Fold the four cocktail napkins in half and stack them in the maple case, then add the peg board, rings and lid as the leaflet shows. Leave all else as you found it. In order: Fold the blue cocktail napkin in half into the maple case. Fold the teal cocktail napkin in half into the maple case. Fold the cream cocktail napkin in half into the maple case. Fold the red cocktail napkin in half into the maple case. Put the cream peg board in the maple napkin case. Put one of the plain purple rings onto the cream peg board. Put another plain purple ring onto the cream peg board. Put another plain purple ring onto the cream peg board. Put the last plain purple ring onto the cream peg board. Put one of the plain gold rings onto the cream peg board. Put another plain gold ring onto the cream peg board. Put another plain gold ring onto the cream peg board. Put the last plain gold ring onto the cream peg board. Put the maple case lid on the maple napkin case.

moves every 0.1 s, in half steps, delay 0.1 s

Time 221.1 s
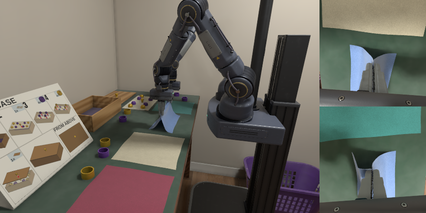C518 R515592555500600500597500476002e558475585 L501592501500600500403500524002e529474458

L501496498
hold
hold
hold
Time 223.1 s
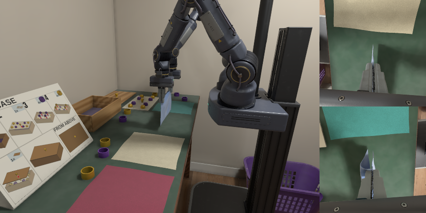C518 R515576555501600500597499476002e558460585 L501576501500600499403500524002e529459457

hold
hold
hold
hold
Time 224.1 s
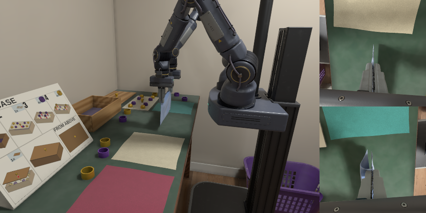C518 R515576555501600500597499476002e558460585 L501576501500600499403500524002e529459457

B512503500
B525505500
B538508500
B549510500
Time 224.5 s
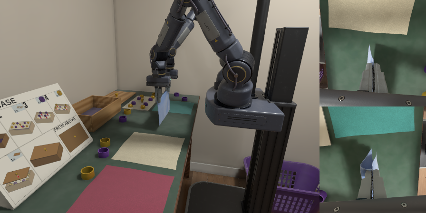C518 R509576555501600500597499476002e554460585 L495576502500600500403500524002e524459458

B558513499
B564514499
B565514500
B563513500
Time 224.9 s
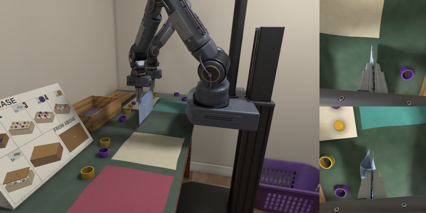C518 R483576556501600500597499476002e531460586 L470576502500600499403500525002e501459458

B560513500
B555512499
B544510500
B533507500
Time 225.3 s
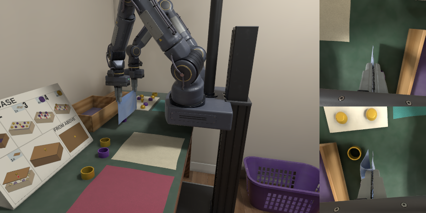C518 R459577556501600500597499476002e505460586 L445577503500600500403501525002e476459459

B520504500
hold
hold
hold
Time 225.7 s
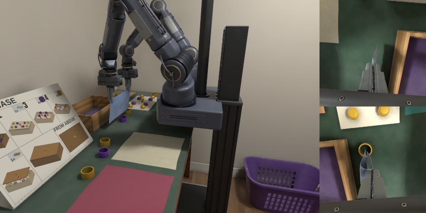C518 R452576556501600500597499476002e496460587 L439576503500600500403500525002e466459459

hold
hold
hold
L502498499
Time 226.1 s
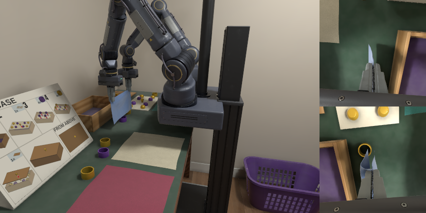C518 R452576557501600500597499476002e496460587 L439576503500600499403500525002e466459459

hold
hold
hold
hold
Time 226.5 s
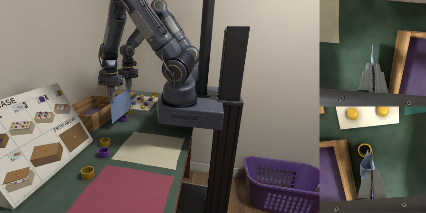C518 R452576557501600500597499476002e496460587 L439576503500600500403500525002e466459459

hold
hold
hold
hold
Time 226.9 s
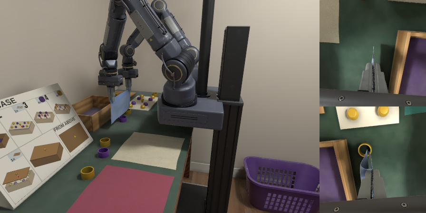C518 R452576557501600500597499476002e496460587 L439576503500600500403500525002e466459459

hold
hold
hold
hold
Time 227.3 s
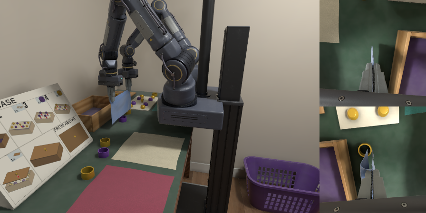C518 R452576557501600500597499476002e496460587 L439576503500600500403500525002e466459459

hold
hold
hold
hold
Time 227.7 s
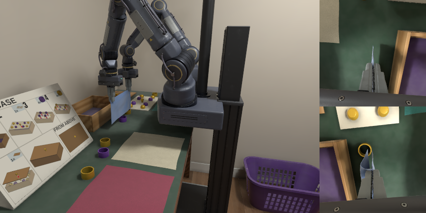C518 R452576557501600500597499476002e496460587 L439576503500600500403500525002e466459459

hold
hold
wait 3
R493500502 L493500502
R482502503 L482502503
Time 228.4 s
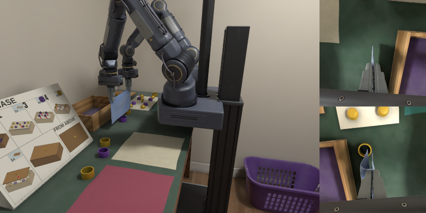C518 R452576557501600500597499476002e496460587 L439576503500600500403500525002e466459459

R467504507 L467504505
R456504509 L456504509
R449504511 L450504509
R449504511499500502500 L450506509
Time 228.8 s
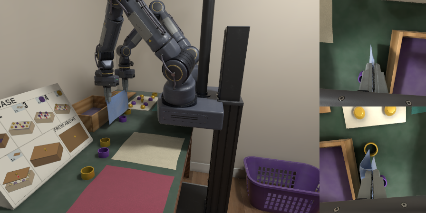C518 R446577558501600500597499476002e493463587 L433577505500600500403500524002e463462460

R449504511 L450506509
R450504509 L452504509
R450506509 L452504509
R449506511 L451506511
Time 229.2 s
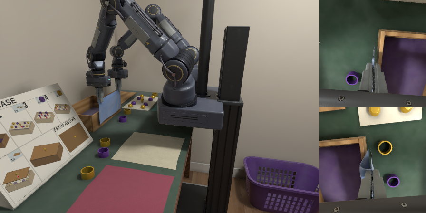C518 R435578560501600500597499476002e487468587 L422578507500600499403501525002e458466462

R454510510 L454512510
R458518509 L458518509
R467528507 L465528507502500501500
R471536507 L471536507
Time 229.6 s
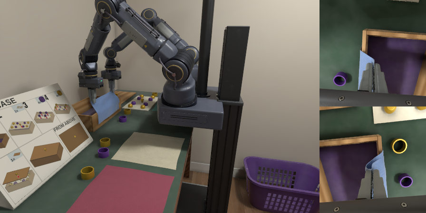C518 R425581562501600500597499476002e482474587 L412581509500600499403501525002e453472464

R473542507 L474542505
R475544508 L476544506
R476546506 L476546506
R478546506 L478546506
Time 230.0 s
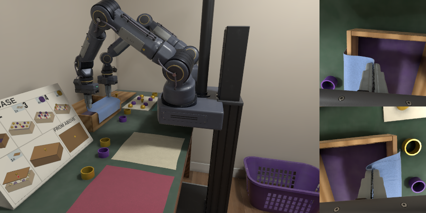C518 R419589563501600500597499476002e476481587 L406589510501600500403500525002e448480467

R478546506 L478544506
R480546505 L480546505
R480546505 L480546505
R478544506 L478544504
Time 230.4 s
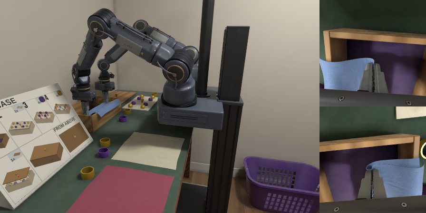C518 R414599565501600500597499476002e470490586 L401599511501600500403500525002e443488470

R473540507 L473540507
R469534508 L467534507
R462526510 L462528510
R457518511 L457520511
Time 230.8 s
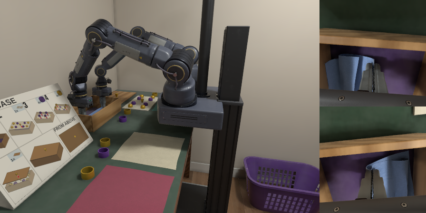C518 R409608566501600500597499476002e466499585 L395608513501600500403501525002e439497473

R457512511 L459512512
R464506509 L464504509
R473500507 L473500507
R482500505 L481500503
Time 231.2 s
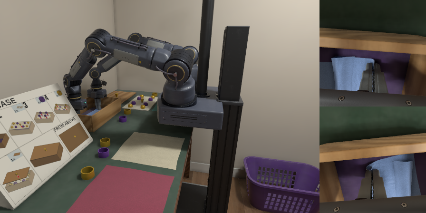C518 R400611568501600500597499476002e463508583 L387611515501600500403500525002e437506476

L491500502
hold
hold
R500498500
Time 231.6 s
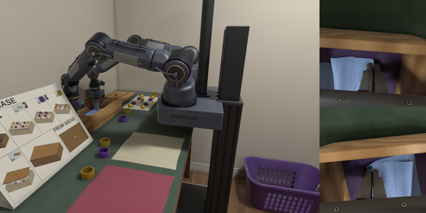C518 R398611569500600500597499476002e462510583 L384611516500600500403500524002e437509477

hold
R502498501499500502510
R500498500499500502508
R498498501502500501510
